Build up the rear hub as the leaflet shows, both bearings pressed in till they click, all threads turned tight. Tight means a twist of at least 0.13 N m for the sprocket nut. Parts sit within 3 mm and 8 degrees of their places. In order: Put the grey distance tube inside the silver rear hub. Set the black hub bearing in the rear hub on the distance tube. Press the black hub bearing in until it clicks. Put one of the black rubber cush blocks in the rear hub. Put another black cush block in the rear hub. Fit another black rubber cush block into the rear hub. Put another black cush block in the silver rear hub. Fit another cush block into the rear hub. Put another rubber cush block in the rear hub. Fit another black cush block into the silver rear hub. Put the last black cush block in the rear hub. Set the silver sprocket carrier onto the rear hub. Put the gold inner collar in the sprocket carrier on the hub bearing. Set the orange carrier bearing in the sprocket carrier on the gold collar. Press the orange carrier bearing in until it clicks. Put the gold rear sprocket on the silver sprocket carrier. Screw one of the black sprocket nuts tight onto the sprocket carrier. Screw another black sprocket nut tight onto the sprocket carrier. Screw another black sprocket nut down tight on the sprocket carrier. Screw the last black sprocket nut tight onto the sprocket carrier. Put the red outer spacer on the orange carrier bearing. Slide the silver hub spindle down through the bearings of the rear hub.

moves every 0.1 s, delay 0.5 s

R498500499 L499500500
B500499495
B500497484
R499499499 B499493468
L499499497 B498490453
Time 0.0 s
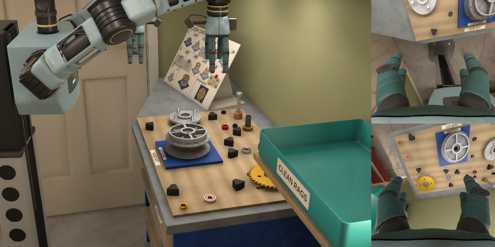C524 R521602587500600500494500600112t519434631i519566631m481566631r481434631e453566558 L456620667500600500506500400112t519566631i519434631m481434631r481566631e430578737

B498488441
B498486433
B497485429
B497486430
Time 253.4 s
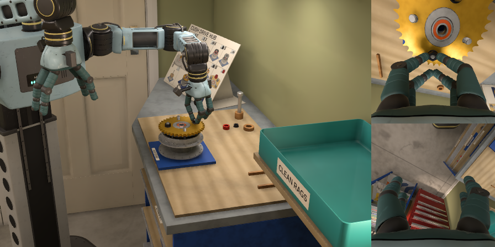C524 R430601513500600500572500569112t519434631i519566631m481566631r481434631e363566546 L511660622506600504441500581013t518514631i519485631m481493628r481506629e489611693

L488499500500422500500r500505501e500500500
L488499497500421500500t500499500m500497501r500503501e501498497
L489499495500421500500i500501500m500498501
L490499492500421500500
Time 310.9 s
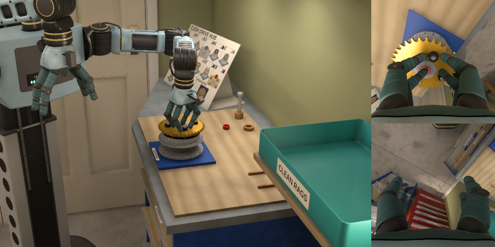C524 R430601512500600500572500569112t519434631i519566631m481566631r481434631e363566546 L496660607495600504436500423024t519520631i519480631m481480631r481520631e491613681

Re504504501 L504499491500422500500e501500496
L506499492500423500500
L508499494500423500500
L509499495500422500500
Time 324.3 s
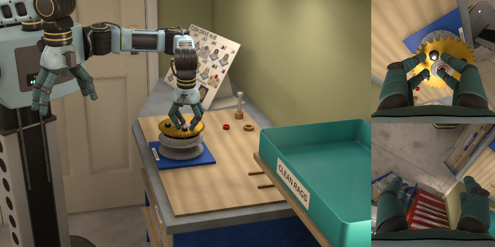C524 R430601512500600500572500569112t519434631i519566631m481566631r481434631e363566546 L500660609500600507400499504025t519521631i519480631m481483630r481517630e491611681

L495499490500422500500
L497499489500422500500e500500498
L499499489500422500500e500499498
L502500489500422500500e500499498
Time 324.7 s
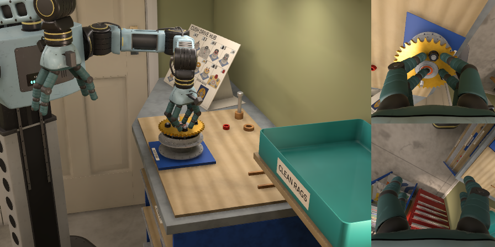C524 R430601512500600500572500569112t519434631i519566631m481566631r481434631e363566546 L496660608495600505430500428024t519520631i519480631m481481631r481519631e491612681

L504500491500422500500e500500498
L506500492500422500500e500501498
L508499494500422500500e500501498
Re504505501 L509499495500421500500e501499496
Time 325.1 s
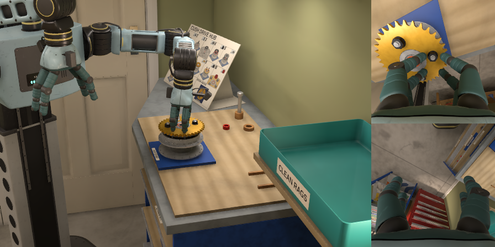C524 R430601512500600500572500569112t519434631i519566631m481566631r481434631e363566545 L495660604493600499506500400024t519520631i519480631m481480631r481520631e491612680

L510499497500421500500
L510499499500422500500
L510499502500422500500
L509499505500423500500
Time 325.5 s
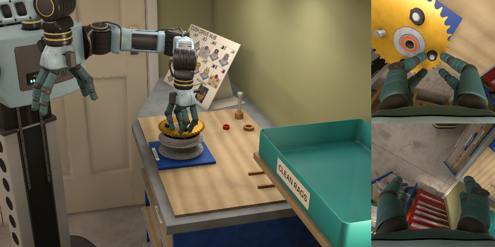C524 R430601512500600500572500569112t519434631i519566631m481566631r481434631e363565545 L497660601496600494578500438024t519520631i519480631m481480631r481520631e491612680

L508500506500428500500
L506501507500438500500
L504501505500457500500
L501501503500475500500
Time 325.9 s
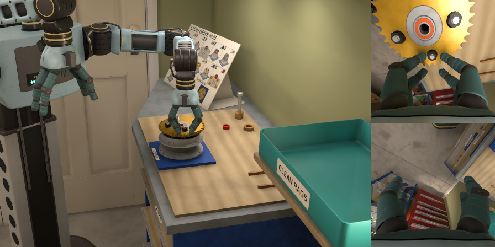C524 R430602512500600500572500569112t519434631i519566631m481566631r481434631e363566546 L500660600501600493599500517024t519520631i519480631m481480631r481520631e491612680

hold
hold
hold
hold
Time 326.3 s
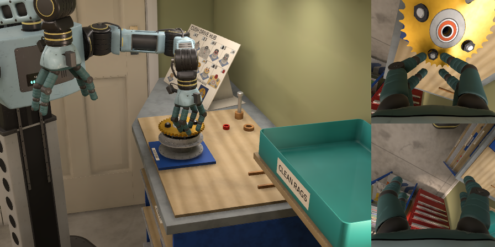C524 R430601512500600500572500569112t519434631i519566631m481566631r481434631e363566546 L503660602505600496561500579024t519520631i519480631m481480631r481520631e491613680

L498501500t500496500i500505500m500505500r500495500
hold
Lt500495500i500506500m500505500
L498501501500501499500t500495500i500506500m500505500r500495500
